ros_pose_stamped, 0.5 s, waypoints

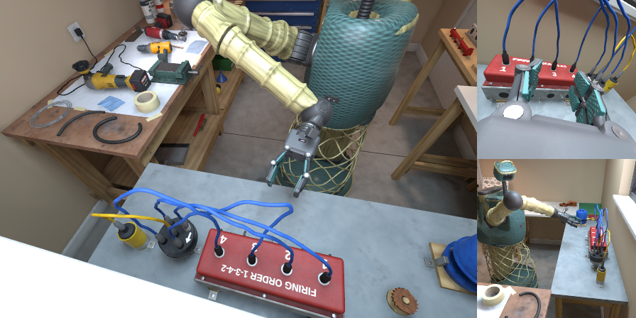R 746 18 1051, 97 3 -25, 3 -100 0, 60. Base. Camera 1037 104 1536, -49 -37 -79, -52 85 -8
pose: {position: {x: 0.7460, y: 0.0181, z: 1.0508}, orientation: {x: -0.791, y: -0.013, z: -0.611, w: 0.010}}
gripper: {position: 0.0604}
base: {forward: 0.0000, left: 0.0000, turn_left: 0.000}

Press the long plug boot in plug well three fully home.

finished: true
